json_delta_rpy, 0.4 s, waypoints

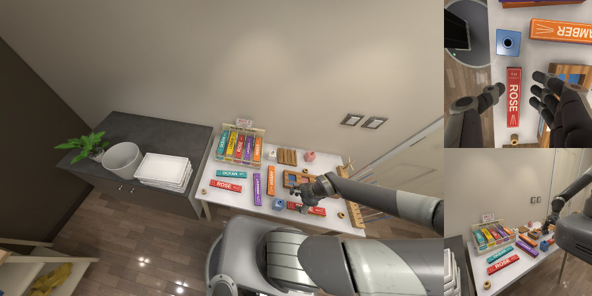R 372 -183 109, 7 5 -100, 100 1 7, 52, tips 0 -38 176, 30 36 178, 0 36 178, -30 37 178. Base. Camera 12 173 951, 59 14 -79, 22 -97 0

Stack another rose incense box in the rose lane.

{"arm": {"position": {"x": -3.2, "y": -6.7, "z": -3.3}, "rotation": {"roll": -0.1, "pitch": 0.4, "yaw": -1.2}, "thumb": {"thumb_x": 0.0, "thumb_y": -0.3, "thumb_z": 0.0}, "index": {"index_x": 0.0, "index_y": -0.5, "index_z": -0.1}, "middle": {"middle_x": 0.0, "middle_y": 0.1, "middle_z": -0.1}, "ring": {"ring_x": 0.0, "ring_y": 0.1, "ring_z": -0.1}}}
